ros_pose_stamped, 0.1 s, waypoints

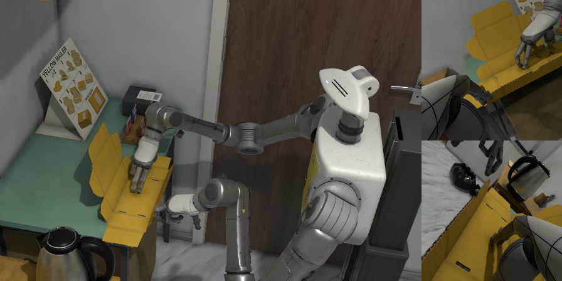R 659 -185 15, 15 2 -99, 11 99 3, 104, tips 9 -10 133, 25 108 136, 8 114 135, -11 43 71. L 490 29 61, 6 -21 -98, -100 0 -7, 104, tips 9 10 133, 26 -112 135, 7 -112 136, -11 -44 72. Base. Camera 273 1370 1347, 9 -81 -58, -98 -16 8
right_pose: {position: {x: 0.6588, y: -0.1850, z: 0.0150}, orientation: {x: 0.055, y: 0.995, z: 0.012, w: 0.077}}
right_gripper: {position: 0.1037}
right_thumb: {thumb_x: 0.0088, thumb_y: -0.0099, thumb_z: 0.1331}
right_index: {index_x: 0.0248, index_y: 0.1085, index_z: 0.1360}
right_middle: {middle_x: 0.0075, middle_y: 0.1136, middle_z: 0.1350}
right_ring: {ring_x: -0.0108, ring_y: 0.0431, ring_z: 0.0711}
left_pose: {position: {x: 0.4898, y: 0.0287, z: 0.0608}, orientation: {x: 0.699, y: -0.707, z: 0.097, w: 0.052}}
left_gripper: {position: 0.1037}
left_thumb: {thumb_x: 0.0088, thumb_y: 0.0100, thumb_z: 0.1330}
left_index: {index_x: 0.0256, index_y: -0.1116, index_z: 0.1352}
left_middle: {middle_x: 0.0073, middle_y: -0.1124, middle_z: 0.1356}
left_ring: {ring_x: -0.0112, ring_y: -0.0435, ring_z: 0.0715}
base: {forward: 0.0000, left: 0.0000, turn_left: 0.000}

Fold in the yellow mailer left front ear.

right_pose: {position: {x: 0.6571, y: -0.1849, z: 0.0052}, orientation: {x: 0.051, y: 0.996, z: 0.007, w: 0.073}}
right_gripper: {position: 0.0896}
right_thumb: {thumb_x: 0.0096, thumb_y: -0.0050, thumb_z: 0.1347}
right_index: {index_x: 0.0269, index_y: 0.1139, index_z: 0.1339}
right_middle: {middle_x: 0.0095, middle_y: 0.1132, middle_z: 0.1354}
left_pose: {position: {x: 0.4932, y: 0.0299, z: 0.0211}, orientation: {x: 0.701, y: -0.705, z: 0.093, w: 0.057}}
left_thumb: {thumb_x: 0.0091, thumb_y: 0.0103, thumb_z: 0.1333}
left_index: {index_x: 0.0256, index_y: -0.1119, index_z: 0.1352}
left_middle: {middle_x: 0.0073, middle_y: -0.1117, middle_z: 0.1351}
left_ring: {ring_x: -0.0112, ring_y: -0.0435, ring_z: 0.0716}
base: {forward: 0.0002, left: 0.0008, turn_left: 0.000}
